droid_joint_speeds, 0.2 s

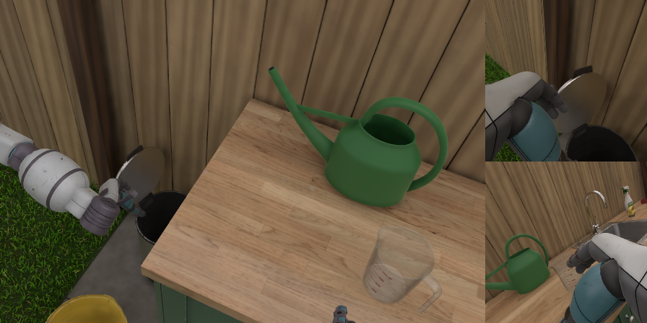R joints 83 34 5 109 65 -85 53, 790 -286 1140, 26 80 -54, 96 -20 17, 119, tips 21 -14 152, 30 130 154, 6 130 155. L joints 67 60 -61 120 14 -109 167, 630 414 606, 52 13 -84, 25 -97 0, 89, tips 21 -3 153, 30 -112 155, 6 -112 155. Torso joints 274. Camera 535 -507 1910, 29 57 -77, 93 -36 9

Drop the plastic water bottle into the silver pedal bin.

done
